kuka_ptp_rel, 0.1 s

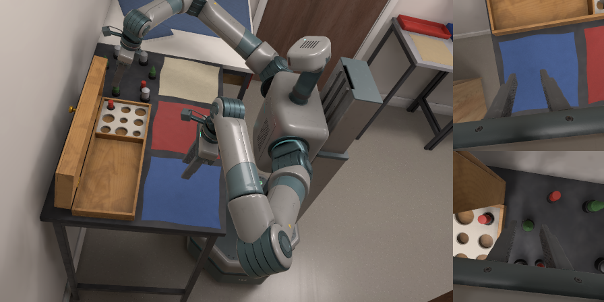R joints 110 33 -95 95 -86 87 -118, 678 -164 82, 25 0 -97, -1 -100 0, 45. L joints 134 59 -91 133 -62 97 -105, 409 276 178, 24 -1 -97, 0 -100 0, 45. Torso joints 462. Base. Camera 510 915 1054, -19 -62 -76, -97 2 23

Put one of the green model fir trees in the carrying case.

R: PTP_REL {A1 -0.49, A2 0.10, A3 -0.18, A4 0.35, A5 -0.47, A6 -0.42, A7 0.26}
